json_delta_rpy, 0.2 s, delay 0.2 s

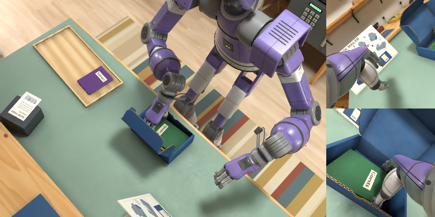R 402 -16 770, 0 0 -100, 100 9 0, 96, tips 15 -11 122, 21 106 124, 4 106 125, -13 106 122. L 418 336 908, 20 -7 -98, -92 33 -21, 52, tips 15 -13 124, 21 -80 125, 4 -80 125, -13 -81 121. Base. Camera 961 435 2167, -40 -30 -87, -70 71 7

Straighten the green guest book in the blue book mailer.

{"right": {"grip": 0.92, "thumb": {"thumb_x": -0.6, "thumb_y": 8.7, "thumb_z": 2.3}, "index": {"index_x": -0.9, "index_y": -7.5, "index_z": 2.8}, "middle": {"middle_x": 0.1, "middle_y": -5.6, "middle_z": 1.0}, "ring": {"ring_x": -0.3, "ring_y": -5.0, "ring_z": 0.5}}}
